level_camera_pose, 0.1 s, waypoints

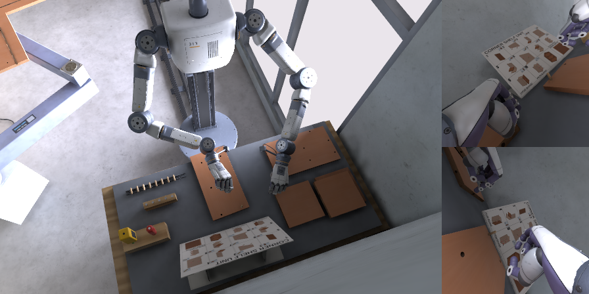R 13 1312 395, -3 66 -75, 64 -56 -52, 8, tips 17 31 107, 18 63 108, 6 44 74, -10 40 66, -22 39 59. L 232 1346 406, -19 83 -52, 14 55 83, 0, tips 21 -44 81, 18 -47 124, 6 -43 74, -10 -40 66, -22 -39 60. Base. Camera 1412, 0 90 43, 100 0 0
R503828349497566425564444448008t500500500i500500500m500500500r500500500l500500500 L558836351481583448514555583000t500500500i500500500m500500500r500500500l500500500 B500500500

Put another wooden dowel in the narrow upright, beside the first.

R479828358495570429475430433008m500500499 L546837347480583448514555582000t501499500i499500500l501500500 B500500499
